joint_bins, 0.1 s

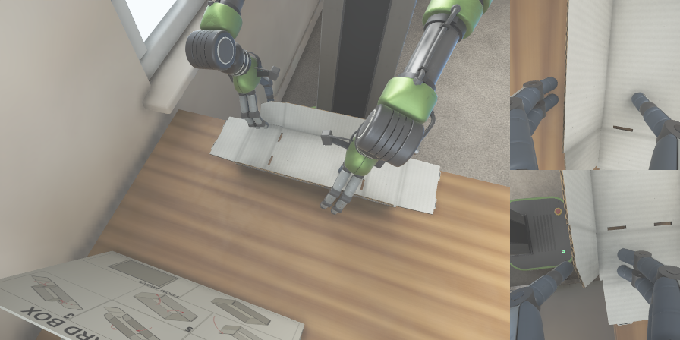R joints 2 -7 78 15 -108 -9, 337 -154 34, 9 34 -94, 100 -2 8, 55, tips 0 -36 145, 12 36 146, -12 35 147. L joints -13 15 54 18 -94 2, 486 61 33, 21 -28 -94, -97 2 -23, 92, tips 0 56 146, 12 -54 147, -12 -54 147. Torso joints 826. Base. Camera 871 96 704, -47 -27 -84, -36 93 -10

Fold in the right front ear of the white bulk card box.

127 137 119 128 129 128 112 128 128 128 128 128 128 128 128 128 128 128 128 128 128 128 199 128 128 128 128 128 128 128 128 128 128 128 128 128
